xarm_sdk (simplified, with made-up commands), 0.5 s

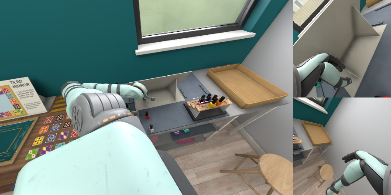R 494 -199 558, 0 0 -100, 100 0 0, 81, tips 13 -10 103, 18 89 104, 3 90 105. L 247 462 144, 0 -1 -100, -61 -79 1, 29, tips 13 -18 105, 18 -60 105, 3 -60 105. Base. Head 60 48. Camera 63 69 673, 29 58 -76, 86 -50 -6
right.set_servo_cartesian([494.2, -199.3, 558.2, 179.9, 0.0, 90.0])
right.set_gripper_position(850)
right.move_thumb(12.6, -10.4, 103.3)
right.move_index(17.8, 89.0, 104.3)
right.move_middle(3.4, 89.6, 105.3)
left.set_servo_cartesian([246.9, 462.0, 144.0, 179.6, -0.4, -37.7])
left.set_gripper_position(311)
left.move_thumb(13.0, -18.2, 104.6)
left.move_index(17.6, -60.1, 105.0)
left.move_middle(3.3, -60.5, 105.2)
base.move(0.0, 0.0, 0.0)
head.move(59.9, 48.0)

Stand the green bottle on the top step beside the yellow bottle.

right.set_servo_cartesian([494.3, -199.5, 558.1, 179.8, 0.1, 90.0])
left.set_servo_cartesian([145.7, 526.0, 128.5, 179.8, 0.0, -6.9])
left.set_gripper_position(313)
left.move_thumb(13.1, -18.0, 104.6)
left.move_index(17.6, -60.2, 105.0)
left.move_middle(3.3, -60.6, 105.1)
base.move(-0.1, 0.0, 0.0)
head.move(59.8, 47.9)
